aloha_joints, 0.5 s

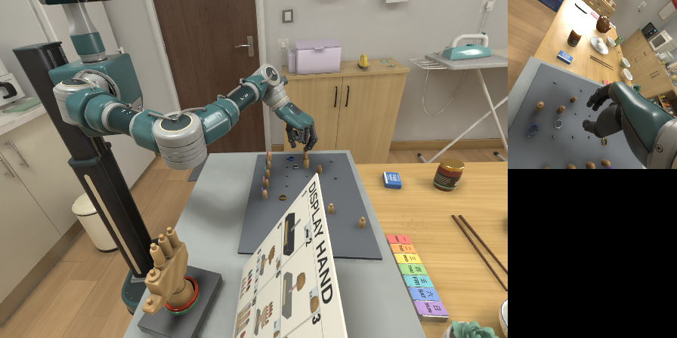R joints 80 36 -77 93 45 -93 82, 641 -137 120, 0 0 -100, 87 -49 0, 26, tips 15 26 125, 24 68 126, 6 67 125, -10 40 66, -21 39 60. Torso joints 645. Base. Camera 498 -838 513, -1 83 -55, 100 -5 -9
[1.394, 0.620, -1.347, 1.617, 0.781, -1.624, 1.426, 0.27, 0.015, 0.026, 0.125, 0.024, 0.068, 0.126, 0.006, 0.067, 0.125, -0.010, 0.040, 0.066, -0.021, 0.039, 0.060, 0.645, 0.000, 0.000, 0.000]

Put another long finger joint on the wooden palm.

[1.327, 0.481, -1.379, 1.447, 0.695, -1.538, 1.450, 0.27, 0.015, 0.026, 0.125, 0.024, 0.068, 0.126, 0.006, 0.067, 0.126, -0.010, 0.040, 0.066, -0.021, 0.039, 0.059, 0.646, 0.000, 0.000, 0.000]
